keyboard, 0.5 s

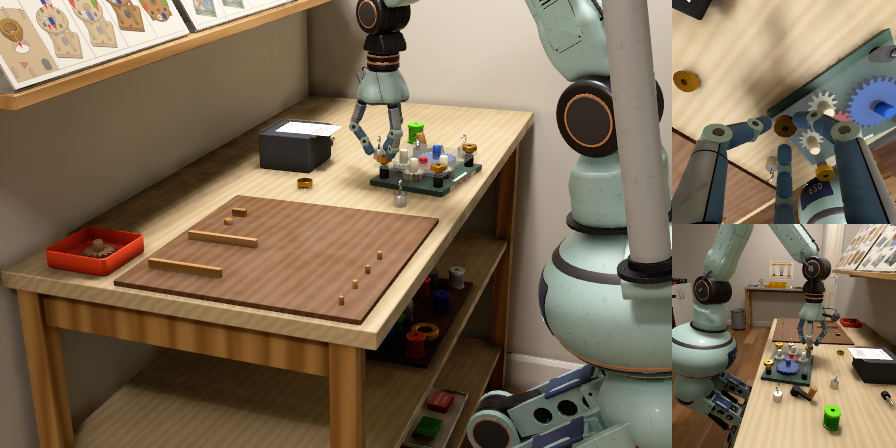R 83 481 1654, 1 100 0, 99 -1 -12, 34, tips 0 -25 146, 24 6 146, -23 14 147. Base. Camera 554, 0 36 93, 100 1 0

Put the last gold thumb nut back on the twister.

> a51 r8 s4 q49 z5 thumb 0 1 0 index -3 2 1 middle 1 -2 0
